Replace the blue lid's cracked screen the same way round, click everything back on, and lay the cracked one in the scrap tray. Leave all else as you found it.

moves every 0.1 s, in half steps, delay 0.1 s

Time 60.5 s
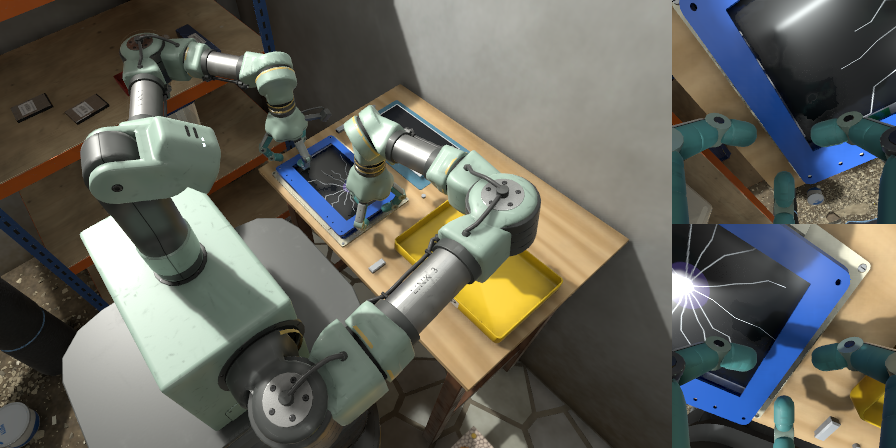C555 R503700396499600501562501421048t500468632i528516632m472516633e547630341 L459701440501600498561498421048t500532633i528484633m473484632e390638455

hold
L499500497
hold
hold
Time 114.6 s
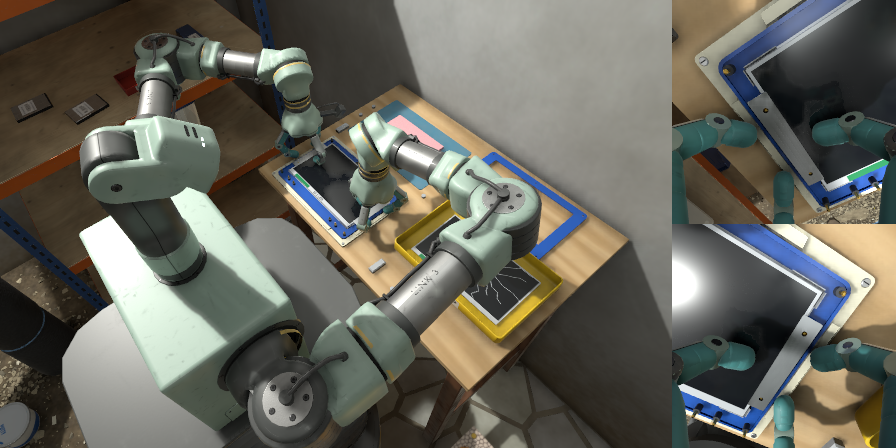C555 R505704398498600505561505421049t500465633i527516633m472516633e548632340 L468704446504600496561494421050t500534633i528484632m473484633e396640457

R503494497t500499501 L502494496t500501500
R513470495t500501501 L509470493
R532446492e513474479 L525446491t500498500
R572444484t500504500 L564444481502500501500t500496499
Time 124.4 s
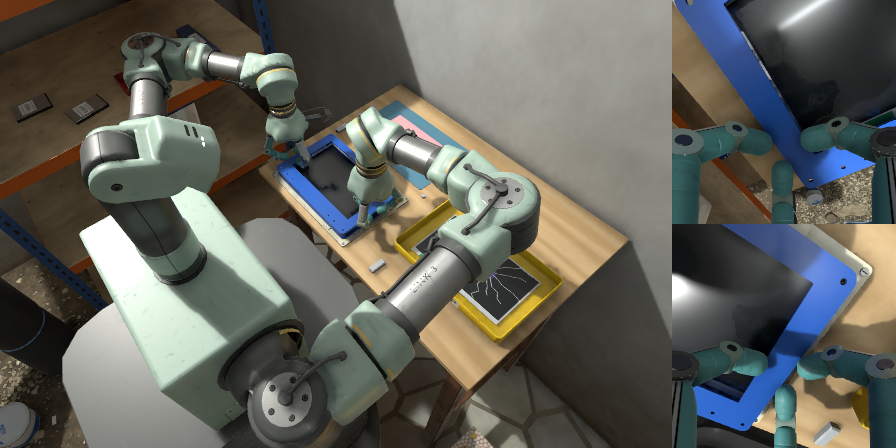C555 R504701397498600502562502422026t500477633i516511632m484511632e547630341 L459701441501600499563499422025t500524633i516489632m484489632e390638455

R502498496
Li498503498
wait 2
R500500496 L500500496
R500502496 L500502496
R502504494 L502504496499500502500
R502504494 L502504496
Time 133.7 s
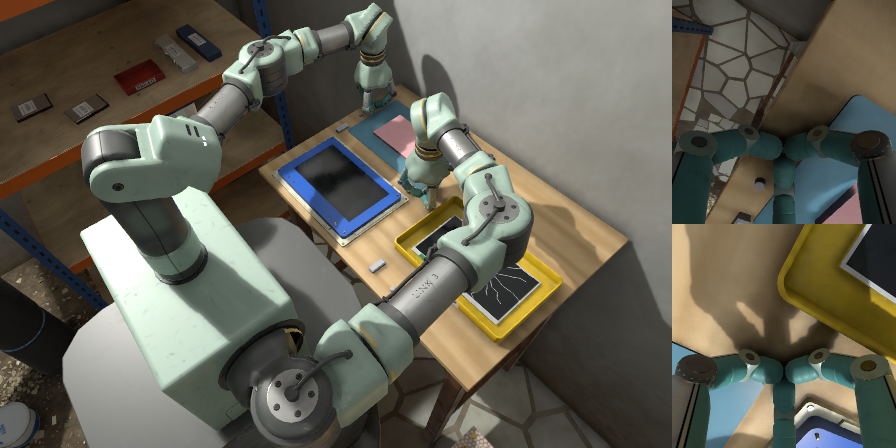C555 R535707411500600500422500438004t500490631i509505631m491505631e547640342 L509707489500600499599500514004t500510631i509494632m491495632e450643450

R499466497500486500500 L495440491
R497454497500478500500 L483426478
R491448496502472501500 L465436455
R485450494499468502500 L444460431502500501500
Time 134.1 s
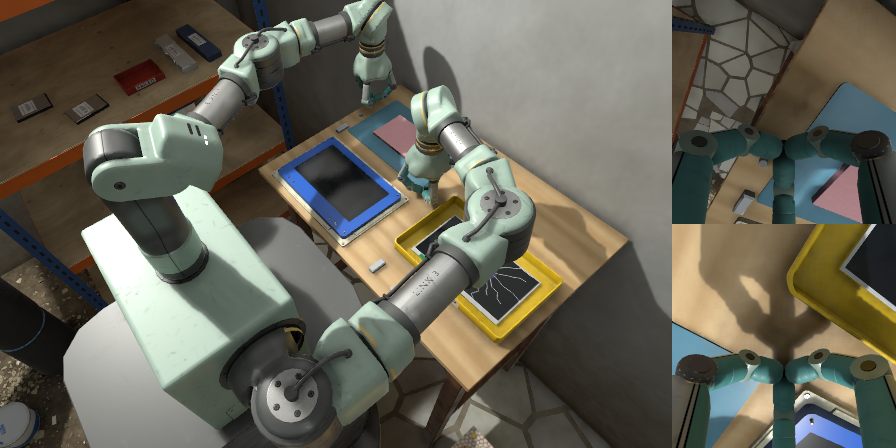C555 R535702411500600500426500432004t500490632i509505631m491505632e547637342 L509699488500600499599500514004t500510632i509495632m491495632e449639450

R468458493499464502500 L426480413
R449472492500458500500 L413488397
R431484489500454500500 L405494385
R423496487502452501500 L399496378
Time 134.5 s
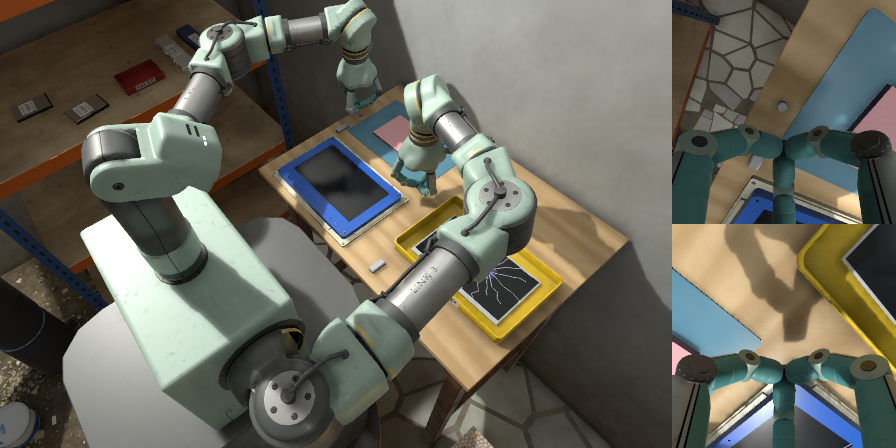C555 R529696411500600500441500419004t500490632i509505631m491505632e546632342 L497696475500600501599500514004t500510632i510495632m491495632e431636456

R436506488500458500500 L410506389
R458520491500468500500 L427522411499498502500
R478524495500478500500 L451528441
hold
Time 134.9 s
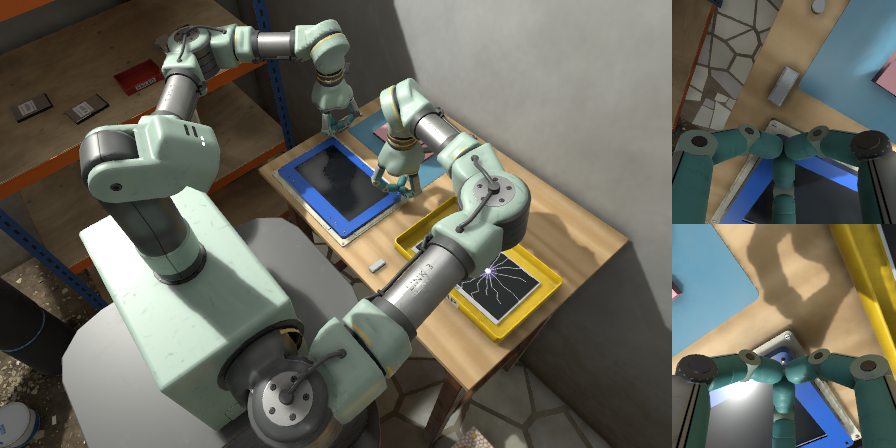C555 R520698409500600500460500408004t500490632i509505631m491505632e545632343 L484698459500600501599500515004t500510632i510495632m491495632e414638458

R499508497 L491508485
hold
L500496496498500499500
hold
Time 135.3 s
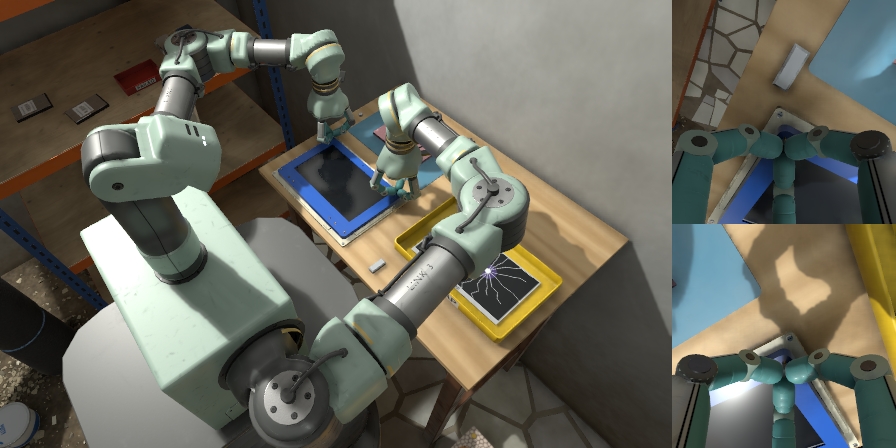C555 R520700409500600500464500407004t500490632i509505631m491505632e545633344 L482700457500600501599500515004t500510632i510495632m491495632e411640458

hold
R499502497 L501502498
R499504497500502500500 L503504499500502500500
R499506497 L503506499
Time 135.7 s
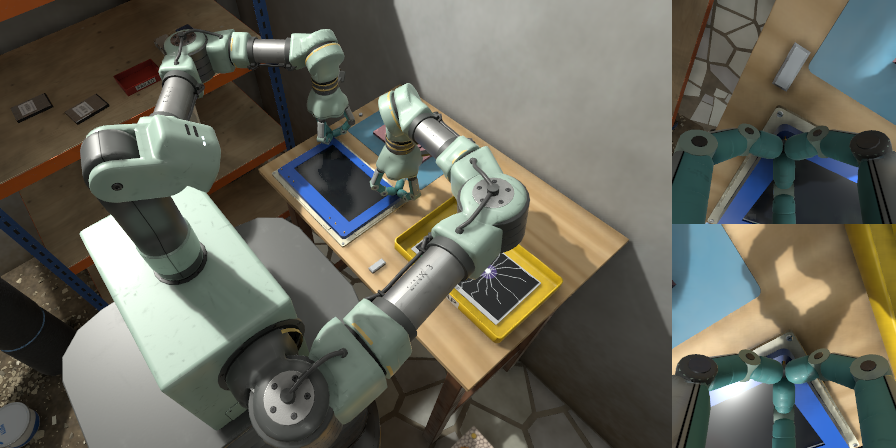C555 R520700409500600500464500407004t500490632i509505631m491505632e545633344 L482700457500600500599500515004t500510632i510495632m491495632e411640458

R500504496 Li485506488m513509489
R501502498 L499502497
R500500500 L500500496
R498498499
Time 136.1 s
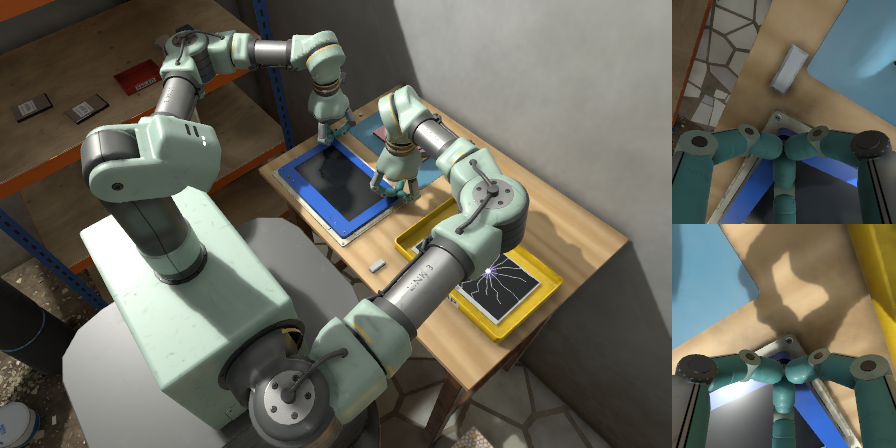C555 R520701409500600500463500407004t500490632i509505631m491505632e545634344 L482701457500600500599500514004t500510632i509495632m491495632e412640458

R495498496 L502500496
R497498497
R500500496
L499500497
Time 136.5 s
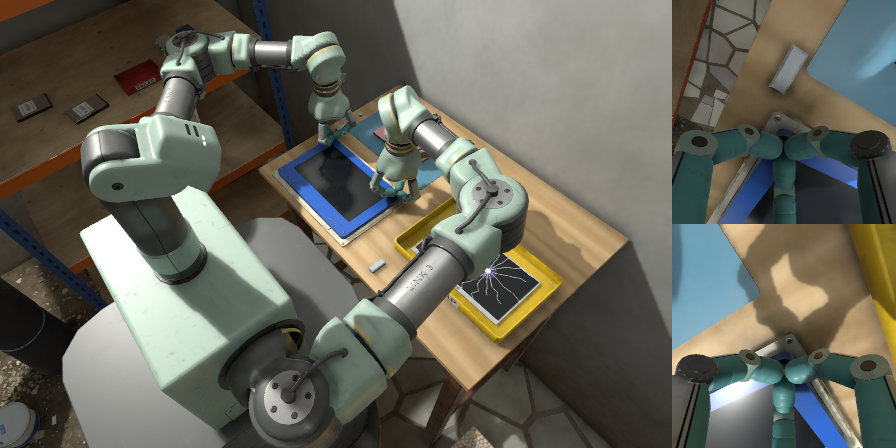C555 R519701409500600500463500407004t500490632i509505631m491505632e545634344 L482701457500600500599500514004t500509632i509495632m491495632e412640458

R499502497
R499500497
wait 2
R499504497 L499506497
R499510497 L499510497
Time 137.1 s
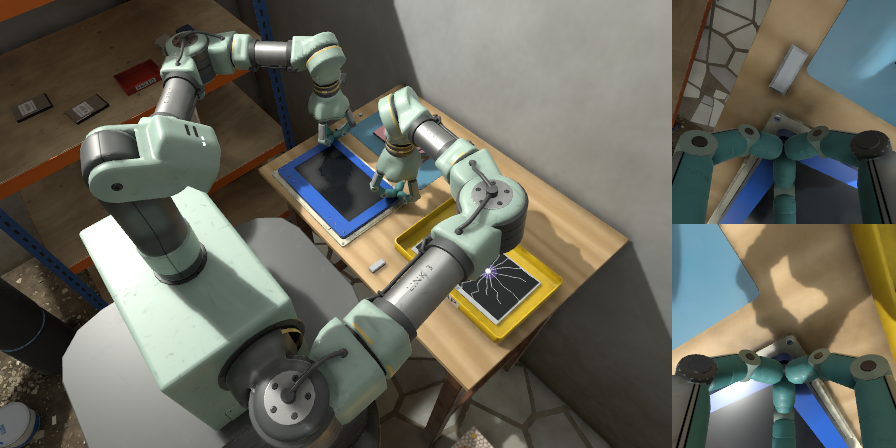C555 R519702409500600500463500407004t500490632i509505631m491505632e545634344 L482701457500600500599500514004t500509631i509495632m491495632e412641458

R499514497 L499516497
R499518497 L499520497
R499520497
L499518497
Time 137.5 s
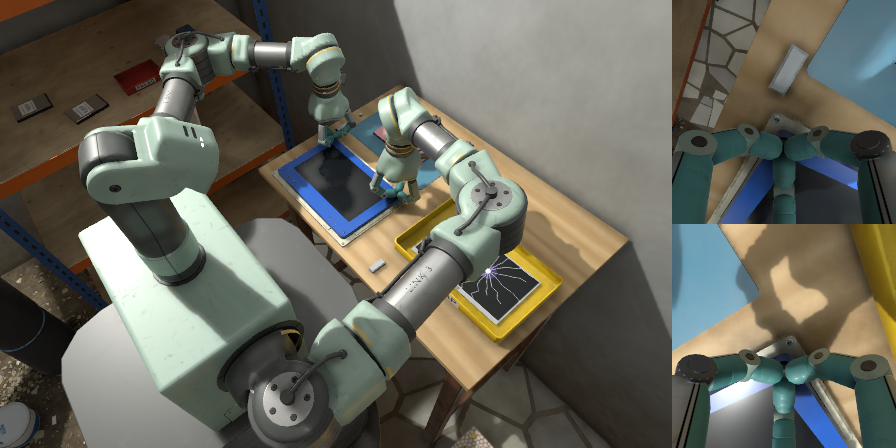C555 R520702409500600500463500407004t500490631i509505631m491505631e545635344 L482702457501600500599499514004t500509631i509495631m491495631e412641458

Ri486492490 Li486508489m514508489
hold
hold
R499506497t500505497i492496495m507496495 L499508497t500495497i492504495m507504495
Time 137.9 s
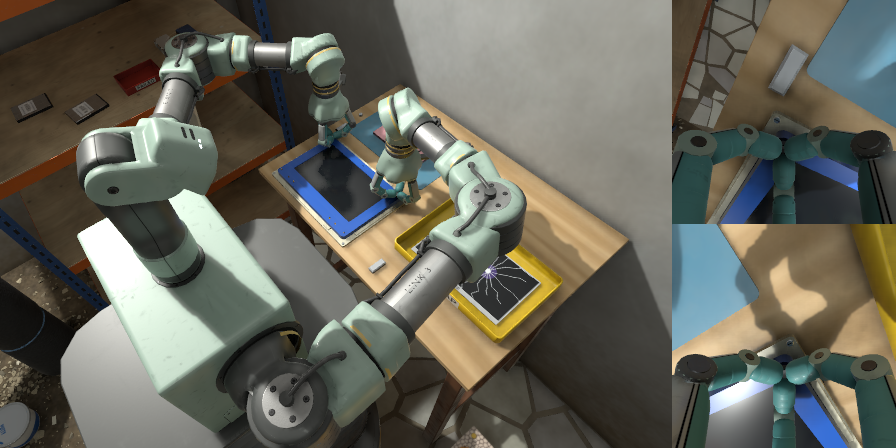C555 R520702409500600500463500407005t500490631i509505631m491505631e545635344 L482702457501600500599499515005t500509631i510495631m491495631e412641458

R499498497t500500501i499500500m501500500 L499498497t500500501i499500500m501500500
Rt500498500i501501500m499501500 Lt500502500i501499500m499499500
Rt500497500i503501500m498501500 L499496497t500503500i502499500m498499500
Rt500495500i504502500m496502500 Lt500505500i504498500m496498500
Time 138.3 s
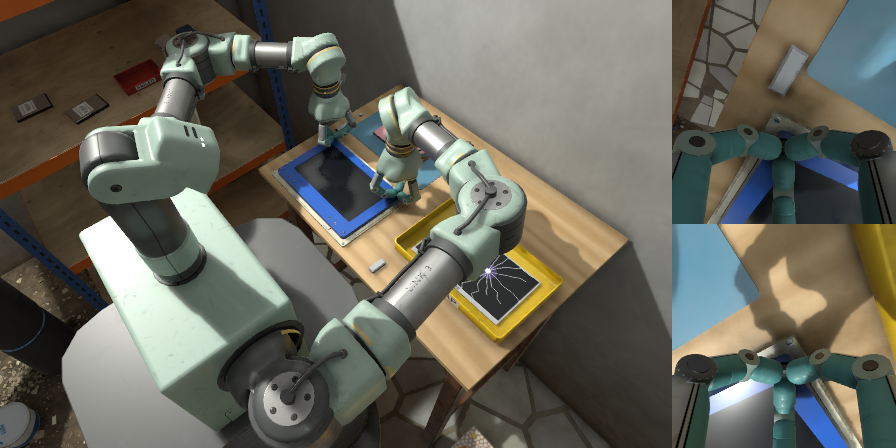C555 R520702410500600500463500407006t500489631i510506631m491506631e545635344 L482702457500600500599500514006t500510631i510494631m491494630e412641458

R498492495500504500500t500492500i508504501m492504501 L497494497500504500500t500509501i508496501m492496502
R495474485500526500500t500492501i508505501m492504501 L499480497503526499500t500509501i507496501m492495502
R490454472500550500500t500494501i506503501e513490484 L501466498503552499500t500507501i506497501
R481456440498576499500t500496501i503502501 L507462509503578499500t500503501i503498501m497498501
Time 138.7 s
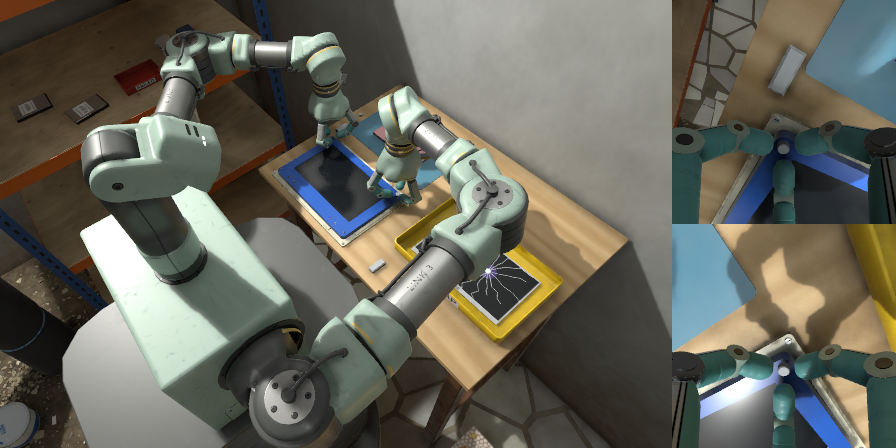C555 R519701409500600499458499409023t500481632i517510631m483509632e545634344 L482701457500600500600500509023t500520632i517490632m483490632e412641458

R469470409497592501500m498501501 L511466520504592500500
R461488384496600500500 L518478534504598500500
R459496375496602500500 L525488545504600500500
R458498372496604500500 L529494551504602500500
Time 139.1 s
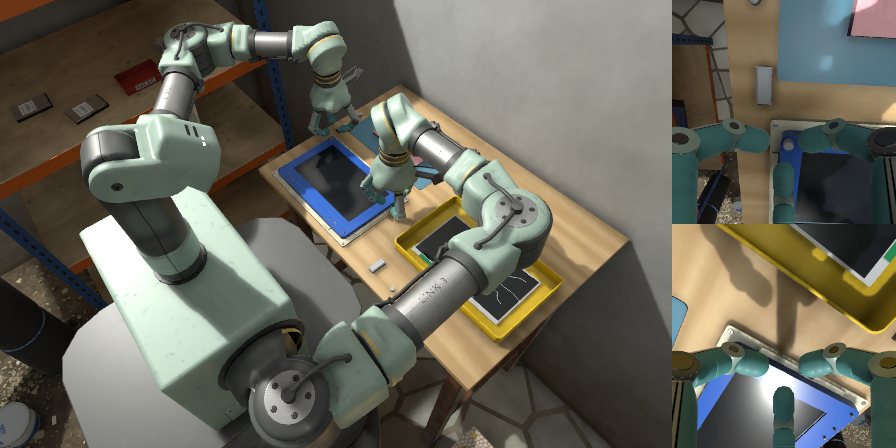C555 R515696396499600499421499439027t500478632i519511632m481511633e551634337 L484697460501600502592500462027t500521632i519489632m482489633e413636458

R456498371496604500500 L528498553504604500500
R456498371495606502500 L524504547504604500500
R458502376495604502500 L520514536504602500500
R468522400495598502500 L512528522504596500500
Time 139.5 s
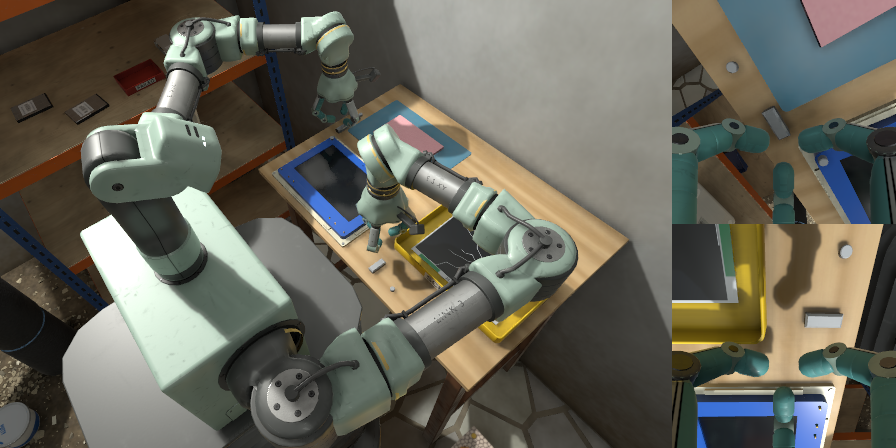C555 R508696376498600498400498490028t500478632i519511632m481511633e557640328 L489697469502600503558501419027t500521632i519489632m482489633e417634458

R480542433496586500500 L506536511503588499500
R489542465496562500500 L501530503503562499500
hold
hold
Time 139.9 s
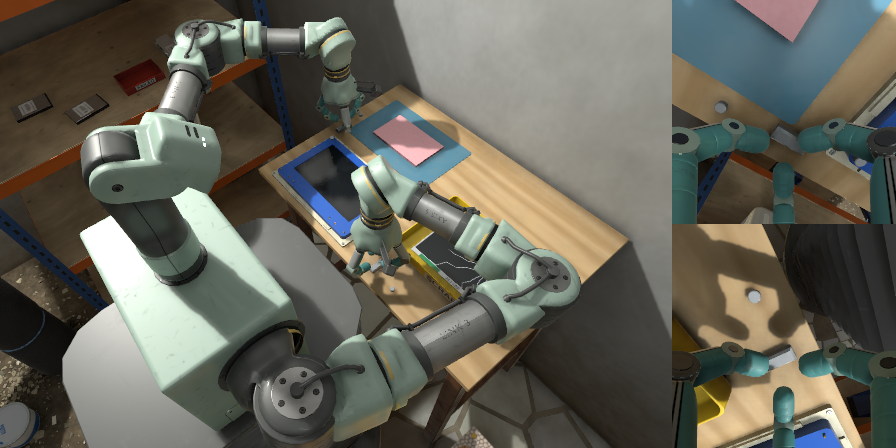C555 R505702366496600497406497534028t500478632i519511632m481511633e560650322 L490702471504600503518502402027t500521632i519489632m482489633e418635458

hold
hold
hold
R502506496 L501506498502502501500
R502514496502498501500 L503514499
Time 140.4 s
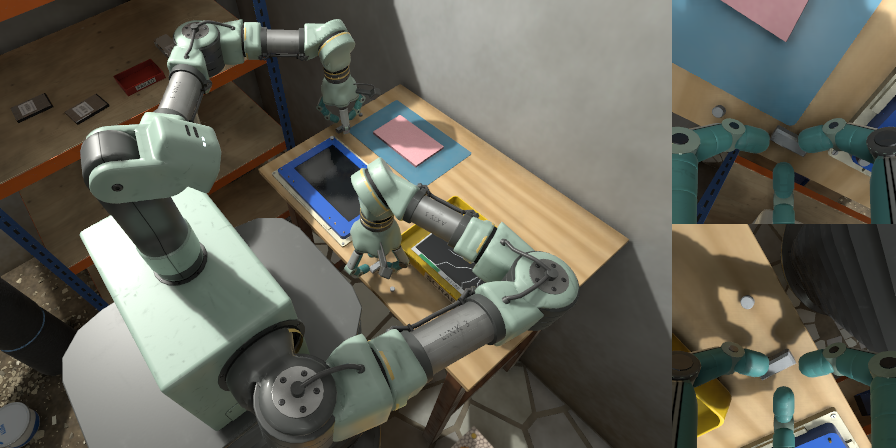C555 R504702365496600496407498537028t500478632i519511632m481511633e560652322 L490703471504600503515502401027t500521632i519489632m482489633e418635458

R502522494 L503520499
R502520496 L501518498
R502514496 L499512497
L499506497
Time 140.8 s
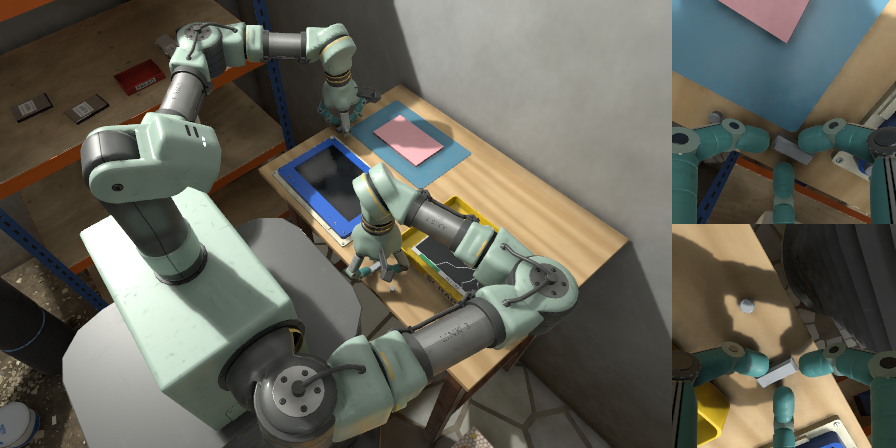C555 R505705365496600497407497536028t500478632i519511632m481511633e560654321 L490705471504600503514503401027t500521632i519489632m482489633e419636458

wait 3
R499498497
hold
Rt500505501i496498501m505498500 Lt500494500i496502500m504503500
hold
